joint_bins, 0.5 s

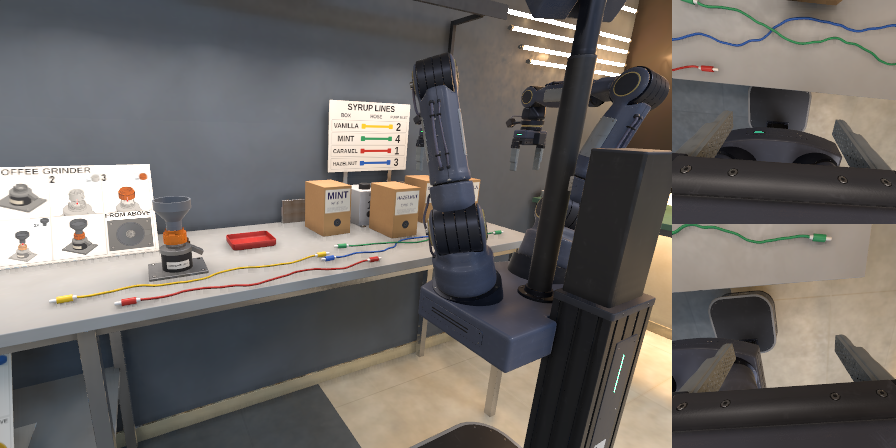R joints 26 -15 16 100 -16 90 -11, 291 -339 1171, 0 0 -100, 0 -100 0, 110. L joints -44 24 0 80 -14 90 46, 377 -11 1172, 0 0 -100, 0 -100 0, 110. Torso joints 523. Base. Camera -509 819 1293, 85 -46 -26, -47 -88 3

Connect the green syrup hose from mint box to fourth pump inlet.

128 129 127 127 128 128 127 255 128 130 128 127 128 128 128 255 128 130 122 125
